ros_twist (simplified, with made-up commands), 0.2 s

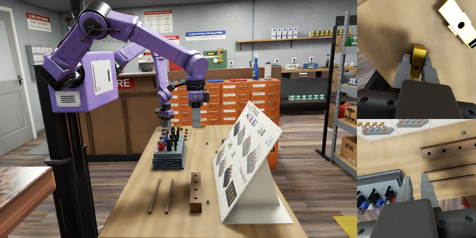R 578 -244 229, 0 0 -100, 8 -100 0, 18. L 334 366 27, 0 0 -100, 86 -51 0, 23. Base. Camera 663 -1134 474, -16 96 -25, 99 15 -5

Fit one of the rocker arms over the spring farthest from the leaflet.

right_twist: {linear: {x: 0.000, y: 0.000, z: 0.000}, angular: {x: 0.00, y: 0.00, z: 0.00}}
right_gripper: {position: 0.018}
left_twist: {linear: {x: 0.007, y: -0.019, z: 0.089}, angular: {x: -0.01, y: 0.00, z: -0.04}}
left_gripper: {position: 0.000}
cmd_vel: {linear: {x: 0.000, y: 0.000}, angular: {z: 0.00}}
